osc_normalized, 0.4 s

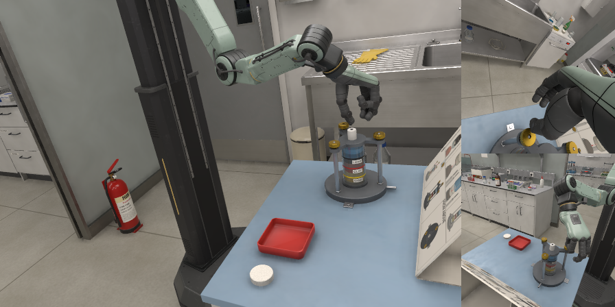R 654 14 176, 0 -1 -100, 50 87 0, 33, tips 15 34 147, 31 86 150, 8 86 150, -14 48 80. Base. Camera 1066 -915 562, -65 65 -40, 75 64 -19

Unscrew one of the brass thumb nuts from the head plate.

[-0.075, -0.131, 0.001, 0.000, 0.000, 0.000, 0.33, 0.018, -0.028, 0.003, 0.000, 0.000, 0.000, 0.000, 0.000, 0.000, 0.000, 0.000, 0.000, 0.000, 0.000, 0.001]
